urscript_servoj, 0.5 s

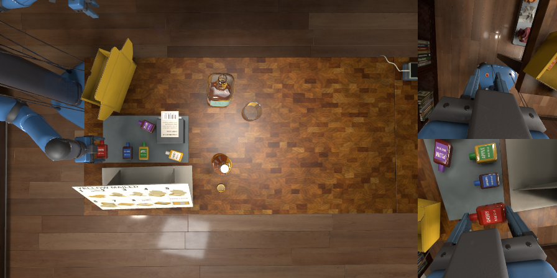R joints 29 -3 125 5 -110 -30, 400 -372 121, 22 -3 -98, 5 -100 4, 79. L joints 1 -15 136 1 -110 -1, 360 219 122, 20 -1 -98, 0 -100 1, 35. Torso joints 802. Base. Camera 845 -337 1175, 1 2 -100, 100 2 1
servoj([0.5077, -0.0461, 2.1775, 0.0884, -1.9214, -0.5274]) # right
rq_move(41) # right
servoj([0.0212, -0.2549, 2.3782, 0.0111, -1.9206, -0.0175]) # left
rq_move(160) # left
set_torso([0.802])
set_base([0.000, 0.000, 0.0000])

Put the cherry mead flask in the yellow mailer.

servoj([0.1318, -0.2984, 2.4671, 0.1193, -1.9198, -0.7021]) # right
rq_move(67) # right
servoj([0.0168, -0.2513, 2.3747, 0.0092, -1.9217, -0.0141]) # left
